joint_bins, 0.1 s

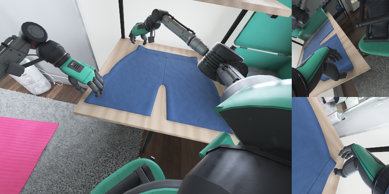R joints 81 49 -58 57 78 -50 -56, 714 -456 47, 34 -31 -89, 69 72 1, 47, tips 15 16 124, 21 78 126, 4 78 125, -12 80 122, -28 81 109. L joints 77 9 -58 68 93 -97 -80, 481 -84 41, 1 1 -100, 69 72 1, 48, tips 15 -16 124, 21 -79 126, 4 -78 125, -12 -80 122, -27 -81 109. Torso joints 145. Base. Head -34 42. Camera 147 -98 418, 44 -38 -82, -54 -84 9

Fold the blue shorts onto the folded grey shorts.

128 128 128 128 128 128 128 126 128 128 128 128 128 128 128 128 128 128 128 128 128 128 128 128 128 128 127 128 128 127 128 128 128 128 128 128 128 128 128 128 128 128 128 128 128 128 128 128 128 128 128 128
